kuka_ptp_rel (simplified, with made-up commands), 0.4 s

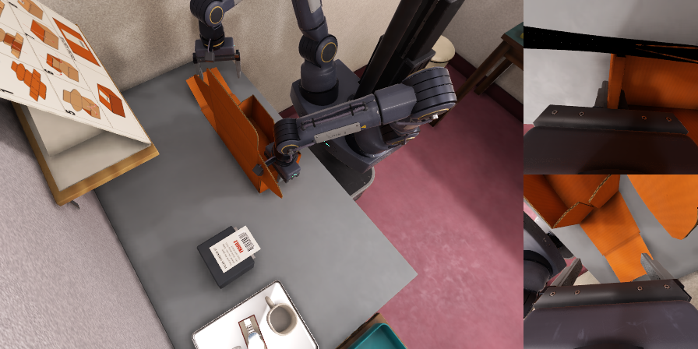R joints 2 15 7 86 -17 83 -51, 448 -249 944, -4 8 -100, 86 -51 -7, 110. L joints -18 30 1 94 -22 65 28, 469 117 847, 0 0 -100, -2 -100 0, 9. Torso joints 360. Base. Camera 779 392 1685, -29 -33 -90, -82 57 5

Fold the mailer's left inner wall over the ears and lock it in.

R: PTP_REL {A1 3.88, A2 -0.39, A3 -3.81, A4 0.54, A5 3.19, A6 -1.73, A7 7.37}
R: GRIP(70.0)
L: PTP_REL {A1 3.79, A2 -3.29, A3 -1.34, A4 2.23, A5 0.11, A6 -0.72, A7 -3.92}
L: GRIP(7.1)
